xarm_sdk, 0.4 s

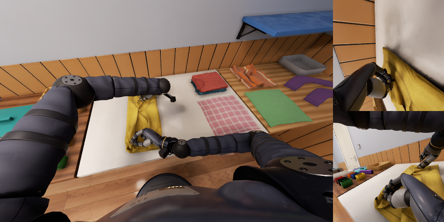R 339 92 825, -2 84 -54, 92 23 32, 0, tips 17 47 122, 25 56 125, 5 52 124, -10 43 56, -22 42 51. L 604 39 832, -1 72 -70, -97 16 18, 0, tips 17 -45 122, 23 -57 125, 5 -52 123, -10 -43 56, -22 -42 51. Base. Head -11 53. Camera 122 -15 1332, 59 -12 -80, -20 -98 0
right.set_servo_cartesian([339.4, 91.8, 825.2, 149.2, -51.0, 128.6])
right.set_gripper_position(0)
right.move_thumb(17.2, 46.7, 122.0)
right.move_index(25.0, 56.1, 125.1)
right.move_middle(5.1, 52.1, 124.0)
right.move_ring(-10.2, 43.1, 55.9)
right.move_little(-21.9, 41.9, 50.8)
left.set_servo_cartesian([603.7, 38.6, 831.8, 165.7, 44.0, -109.3])
left.set_gripper_position(0)
left.move_thumb(17.1, -44.8, 121.9)
left.move_index(22.7, -57.5, 125.2)
left.move_middle(4.6, -52.2, 123.2)
left.move_ring(-10.0, -43.0, 55.9)
left.move_little(-21.8, -41.6, 51.1)
base.move(0.0, 0.0, 0.0)
head.move(-11.4, 53.3)

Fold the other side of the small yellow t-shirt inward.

right.set_servo_cartesian([338.2, 84.9, 825.3, 148.7, -50.6, 129.0])
right.move_thumb(15.7, 40.1, 123.1)
right.move_index(23.4, 56.2, 124.7)
right.move_middle(6.1, 56.2, 124.6)
right.move_ring(-10.2, 41.9, 61.6)
right.move_little(-20.9, 40.3, 55.9)
left.set_servo_cartesian([603.7, 36.5, 831.7, 165.7, 44.1, -109.3])
left.move_thumb(15.7, -39.3, 122.9)
left.move_index(23.3, -57.0, 124.8)
left.move_middle(5.8, -56.8, 124.8)
left.move_ring(-10.0, -40.8, 61.6)
left.move_little(-21.3, -39.5, 55.7)
